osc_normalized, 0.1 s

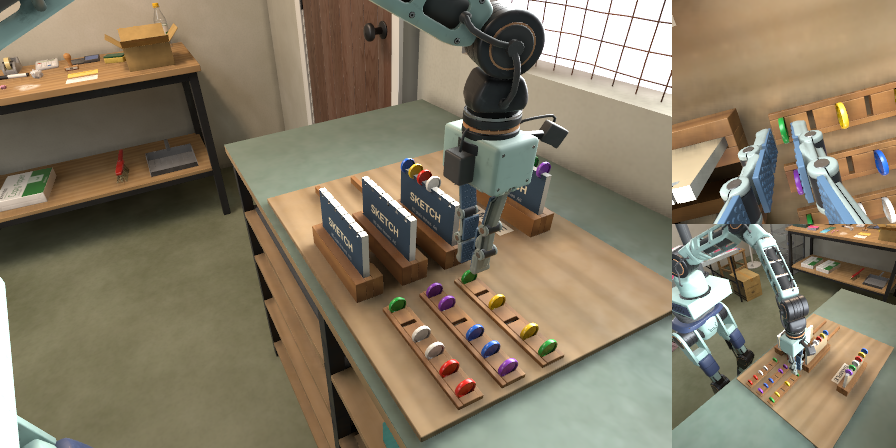R 623 -83 70, 0 -1 -100, -19 -98 1, 17. Base. Camera 212 -377 457, 45 70 -56, 81 -58 -7

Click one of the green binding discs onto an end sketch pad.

[0.002, 0.006, -0.071, 0.000, 0.000, 0.000, 0.75, 0.000, 0.000, 0.000]
